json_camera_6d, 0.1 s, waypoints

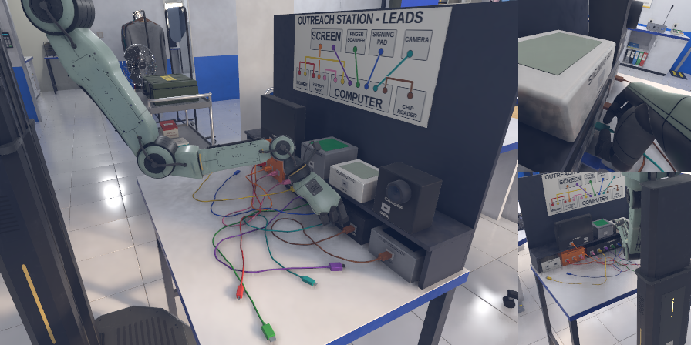R 221 136 955, 37 70 60, 45 43 -78, 4, tips 21 40 128, 24 73 132, 8 54 76, -14 52 67. Camera 566, -1 -91 -42
{"arm": {"position": [0.221, 0.136, 0.955], "rotation": [0.811, -0.565, 0.155, 0.450, 0.431, -0.782], "gripper": 0.004, "thumb": [0.021, 0.040, 0.128], "index": [0.024, 0.073, 0.132], "middle": [0.008, 0.054, 0.076], "ring": [-0.014, 0.052, 0.067]}}

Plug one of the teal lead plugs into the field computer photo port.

{"arm": {"position": [0.215, 0.131, 0.949], "rotation": [0.809, -0.563, 0.166, 0.454, 0.421, -0.785], "gripper": 0.007, "thumb": [0.021, 0.038, 0.128], "index": [0.023, 0.074, 0.130], "middle": [0.008, 0.054, 0.075], "ring": [-0.014, 0.052, 0.067]}}
